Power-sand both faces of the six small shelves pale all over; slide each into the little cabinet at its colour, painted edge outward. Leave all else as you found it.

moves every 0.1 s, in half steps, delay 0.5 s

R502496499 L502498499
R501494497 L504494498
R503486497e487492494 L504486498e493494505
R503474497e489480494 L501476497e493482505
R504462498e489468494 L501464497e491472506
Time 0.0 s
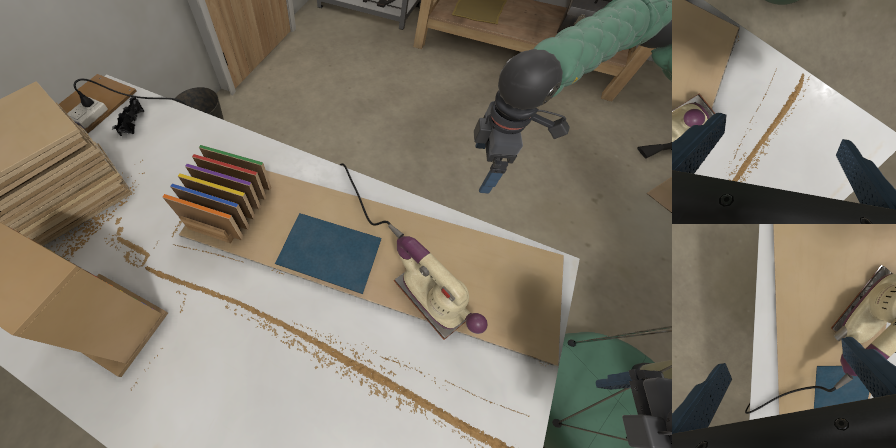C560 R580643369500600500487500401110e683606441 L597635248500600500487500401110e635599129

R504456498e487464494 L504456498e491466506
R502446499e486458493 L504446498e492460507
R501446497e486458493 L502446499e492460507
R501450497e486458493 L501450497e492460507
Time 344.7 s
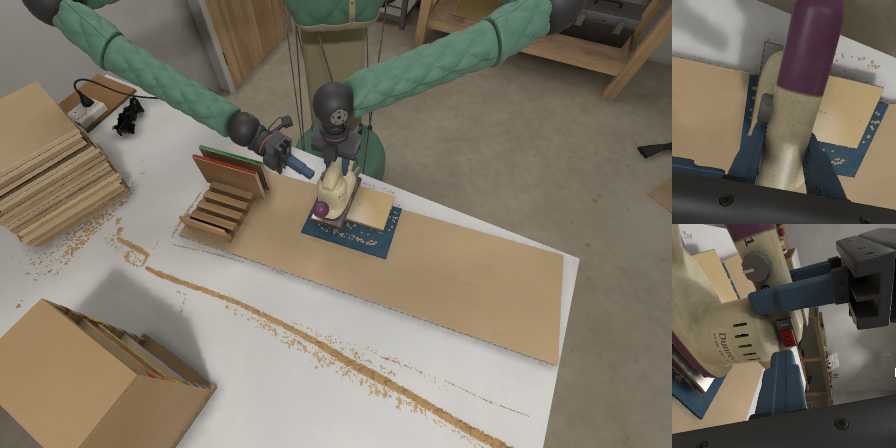C560 R486671387581522446518402488000e342597464 L502677395501600499594499465034e616597444

hold
R509496501
R514496498
R520496496
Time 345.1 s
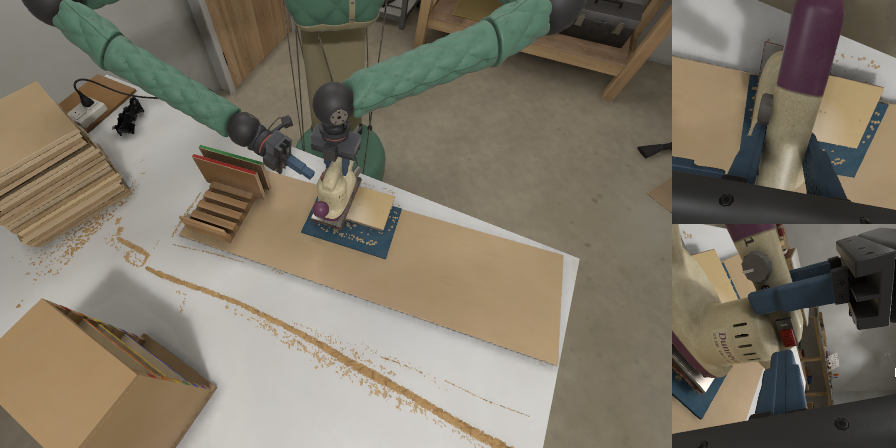C560 R486671387581522446518402488000e342597464 L502677395501600499594499465034e616597444

R524496495
R526496494
R524498495
R516498498
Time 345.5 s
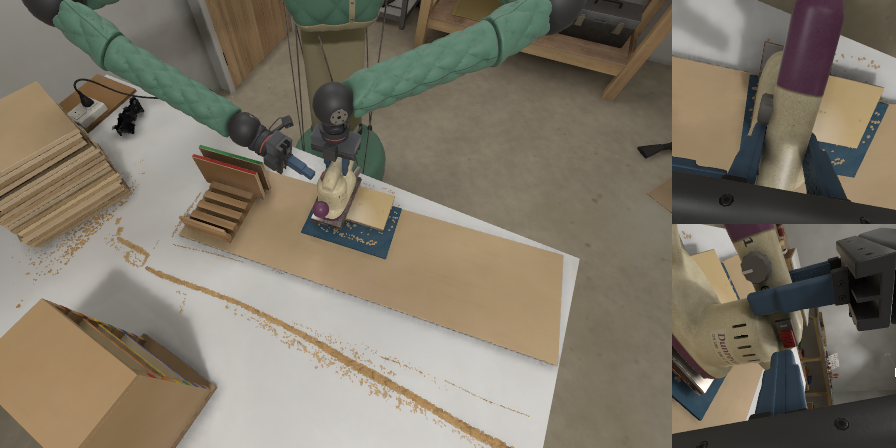C560 R487671387581522446518402488000e343596463 L502677395501600499594499465034e616597444

R513498501
R516498513
R521498524
R519498520
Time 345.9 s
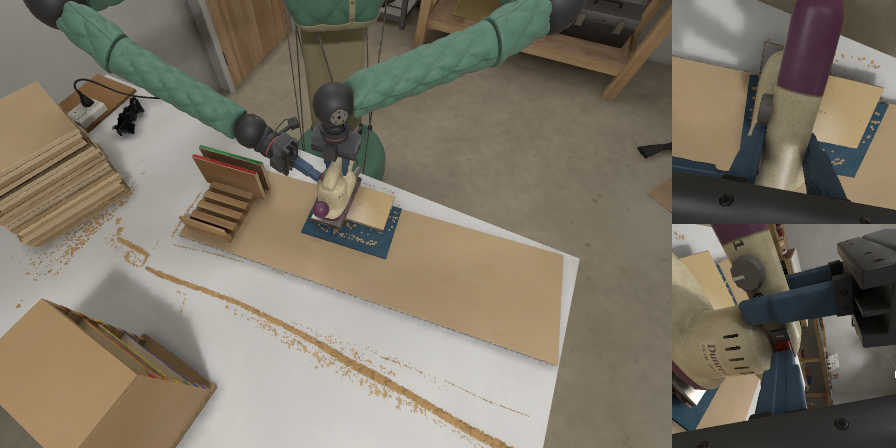C560 R491671386581522446518402488000e346596460 L502677395501600499594499465034e616597444

R512498513
R493498516
R476498521e479512522 Le490520496
R476498516 Le492518497
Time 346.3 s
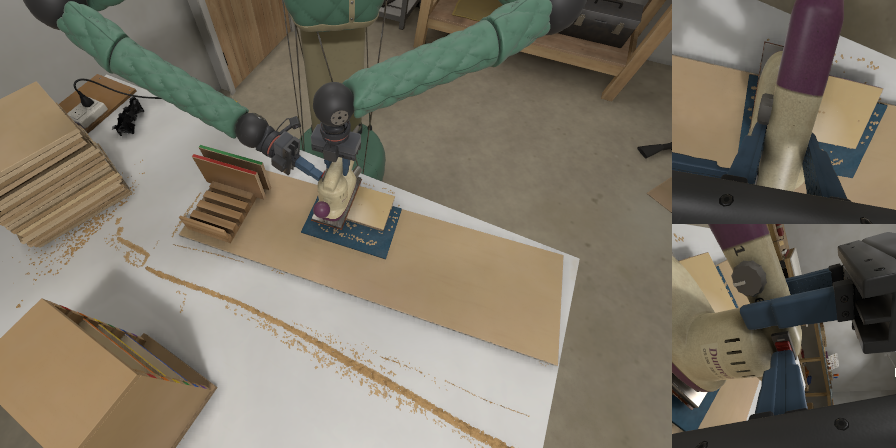C560 R492671388581522446518402488000e347595459 L502677395501600499594499466035e616597444

R490496508 Le492516497
hold
hold
R505496511500506500510 L502502506
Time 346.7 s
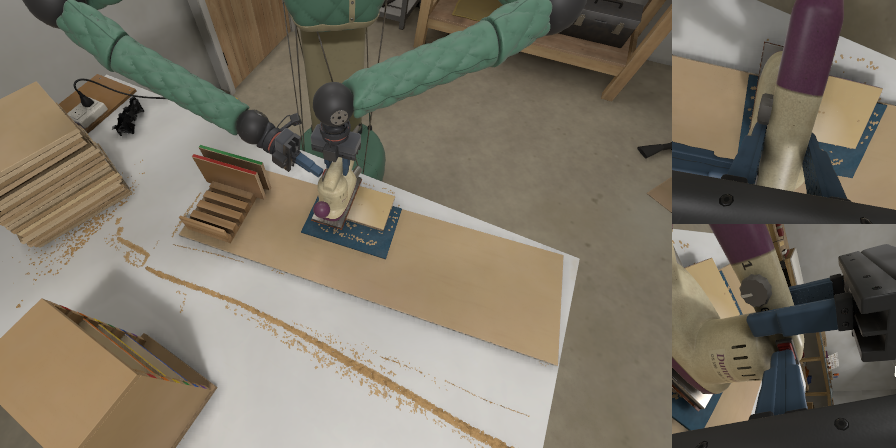C560 R490671390581522446518402488000e345595461 L502677395501600499594499465034e616597444

R504496520503514501500 L500494506
R505496535505526502500 L500480506
R504498548506538504519 L502462506
R504498557505544507500 L516452498
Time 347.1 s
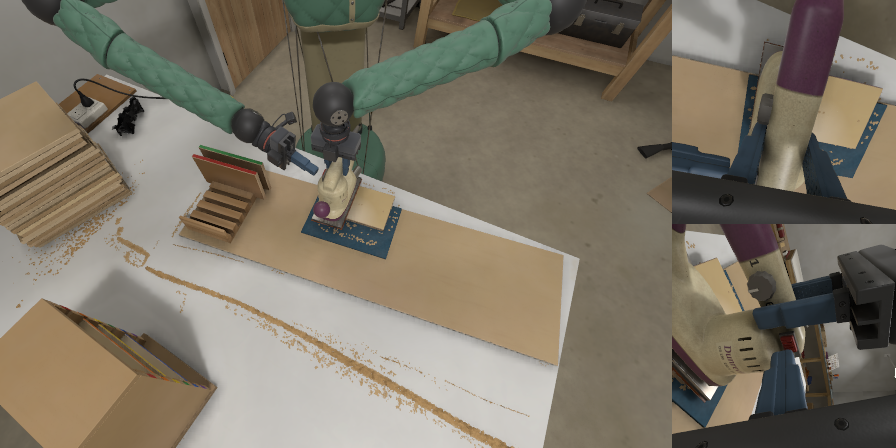C560 R488671391581522446518402488000e343595462 L502677395501600499594499465034e616596444

R503500561506548509528 L534450488
R507502560507548506500 L562464473e527490513
R515508554506548504512 L585476459e539494521
R538514545506548504500e611540423 L603486450e548500522
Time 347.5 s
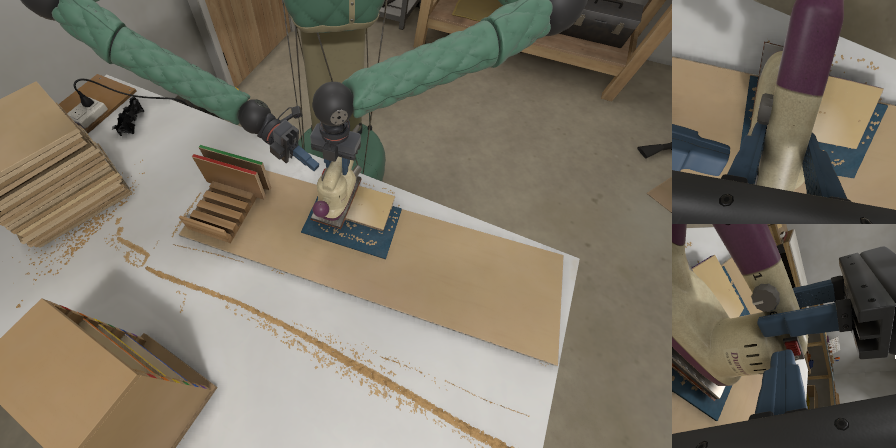C560 R489671395573524436517403483000e346589460 L502676395501600500594500465034e616596444

R560522536506544504512e638552414 L609490449500498500500e545506527
R584520526503542501500 L610484447e543500526
R599530525502542499512 L609488449e538506524
R606530522502542499500 L609486449e532506521
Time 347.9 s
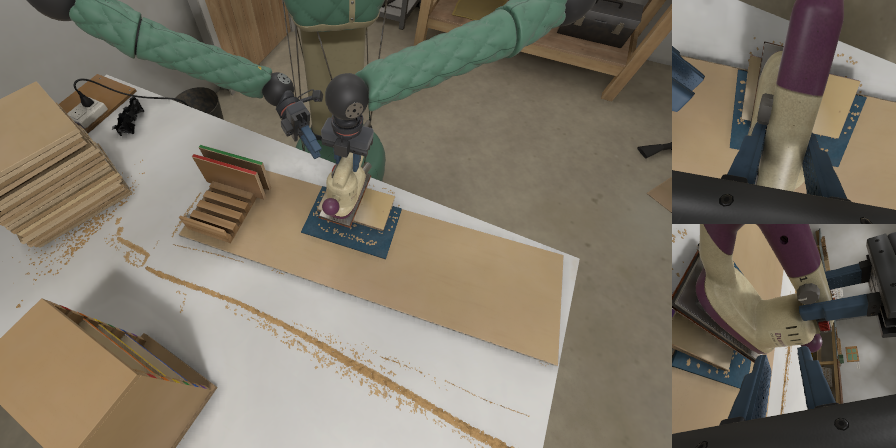C560 R490672408543530415512405472040e362586447 L514669390500600500593500464034e625592448

R608530521502542499513 L609484449e530508520
R607534524503542501500 L609488449e524510516
R601530521504540498510e658582490 L600488453e516510508
R583524518504534498500e660498489 L575488466e505510507
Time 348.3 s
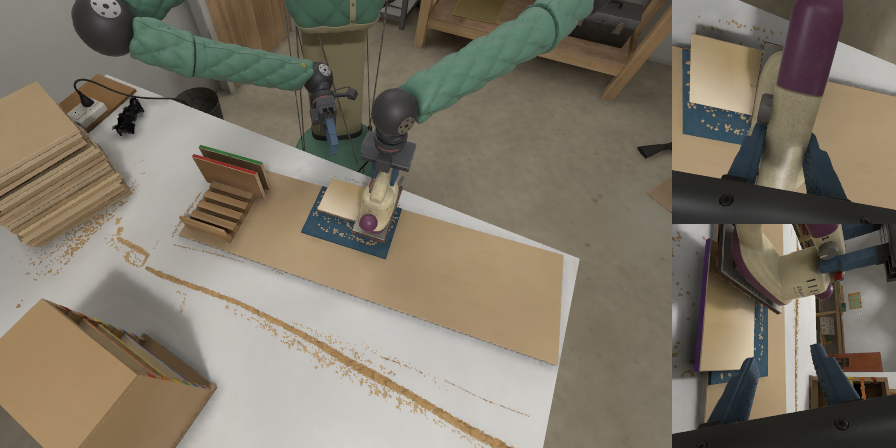C560 R503677413518534408506406467062e384595434 L534669380500600501594500465034e634592453

R562518516502526499500e660430489 L552488475e497510499
R550508512500522500503e641418497 L537484481e496508495
R537510511502518499500e604452506 L529484486e493510494
R527508508502512499500e568476507 L520486490e488508492
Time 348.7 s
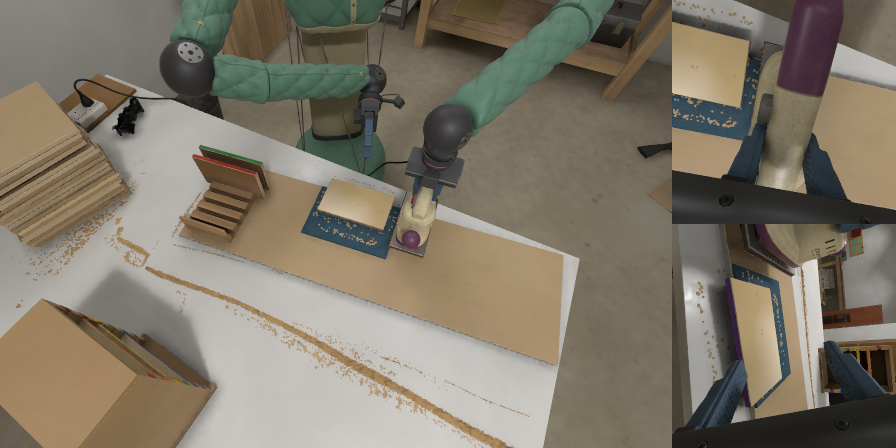C560 R528685418486536408494407464087e428619424 L560669367500600500594500465034e644593460

R510504504e532494504 L507488495e490508491
Le490504491
hold
hold
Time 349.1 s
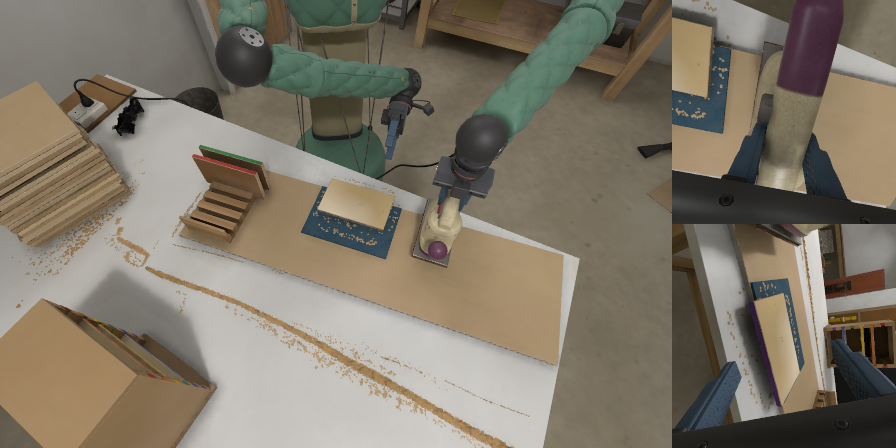C560 R541689420470537412488407465090e458605423 L571669362500600500594500465034e646593462

hold
hold
hold
R496498502
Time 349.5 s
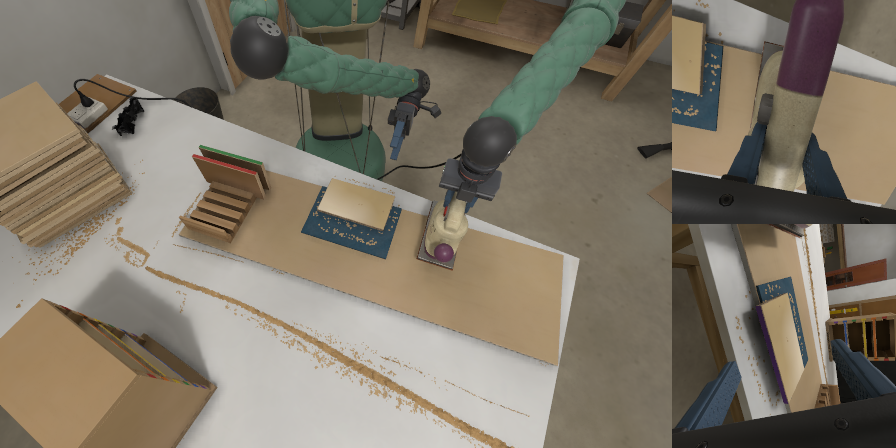C560 R542689420469538413487407465090e461604424 L572669361500600500594500465034e646593462

hold
hold
hold
hold
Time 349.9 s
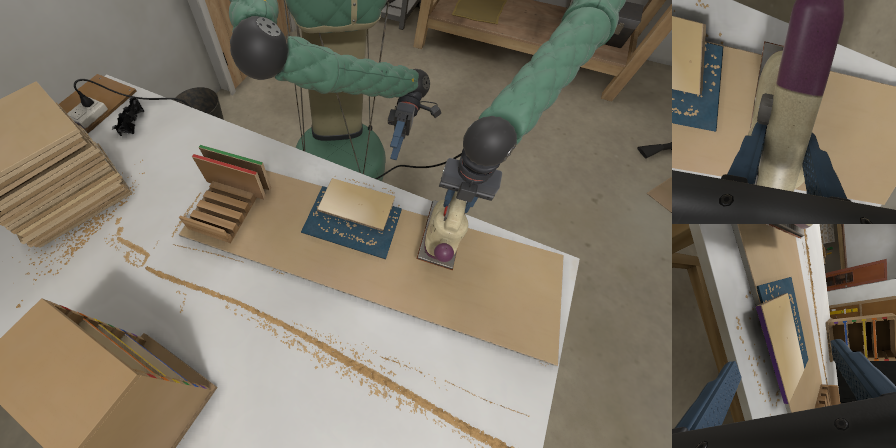C560 R542689421469538413487407465090e462604424 L572669361500600500594500465034e647593463

hold
R496498502
R486502497498500501500e509484501
R472508490496502502500e512470497
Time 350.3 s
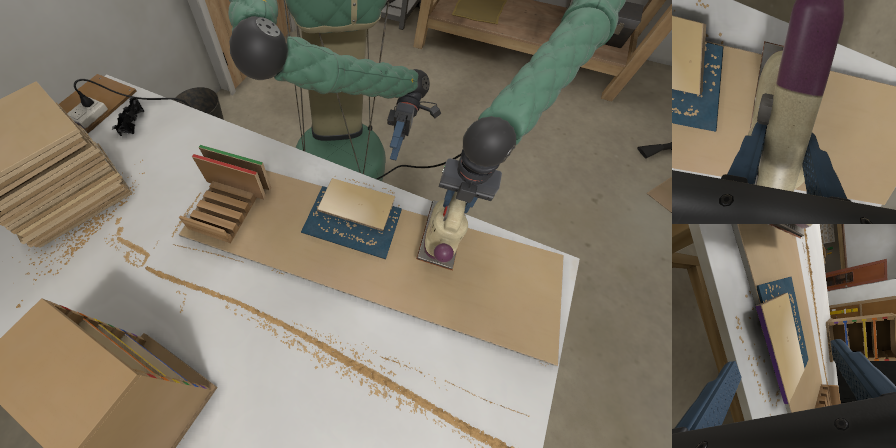C560 R542690420469538413487407465090e461604424 L572669361500600500594500465034e646593462

R452518476496502502500e490480497 Le489510489
R434528464494502502500
R425534459493502503500
R428534456494500502500 L497490503
R447518455496500502500
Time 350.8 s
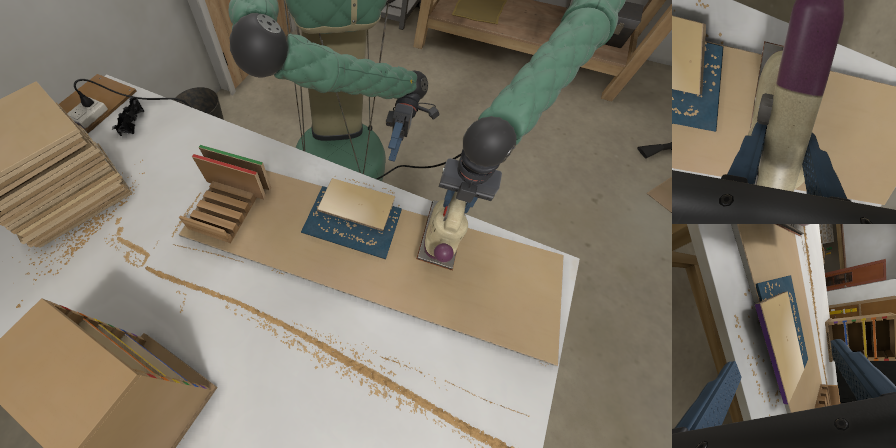C560 R540690419468537412487407466090e462602424 L572669361500600500594500465034e647593462

R462510453
R472504453e462516498
R478500455e462516498 Le487504490
R481500463
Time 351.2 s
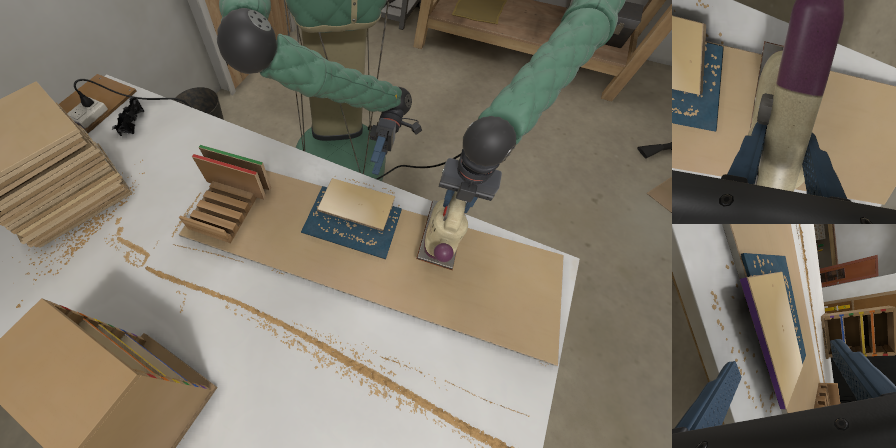C560 R527697412467532411489405470090e456599423 L572669361500600500594500465034e647594462

R487496473
R493498488
hold
hold
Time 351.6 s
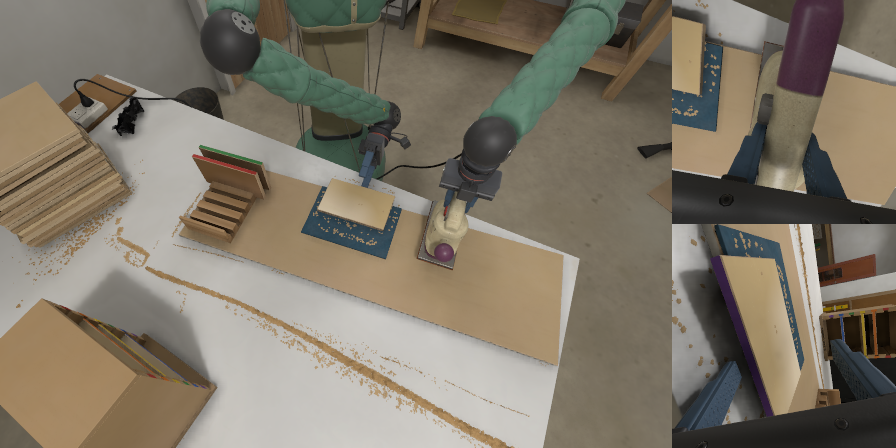C560 R519700400466531411489405471090e446600422 L572669361500600500594500465034e647594463

R499496503499500498482
hold
hold
R497496503
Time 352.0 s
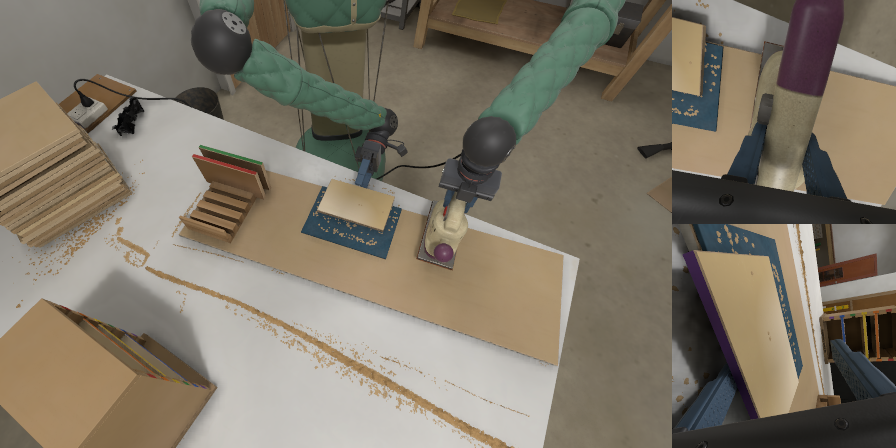C560 R517700396466531411489405471090e444599422 L572669361500600500594500465034e647593463

R497494503498500501464
R499494503
R499494503500500500460
R499492503500500500464
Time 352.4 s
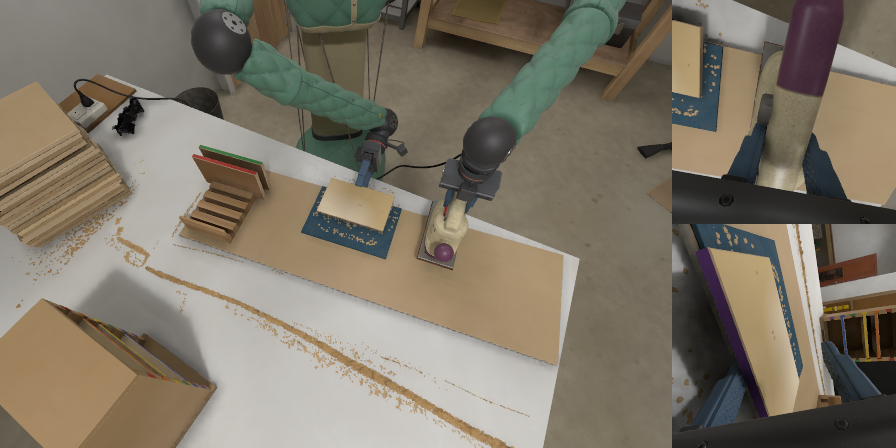C560 R517700396467531411489405471072e444599422 L572669361500600500594500465034e647593463

hold
hold
hold
hold
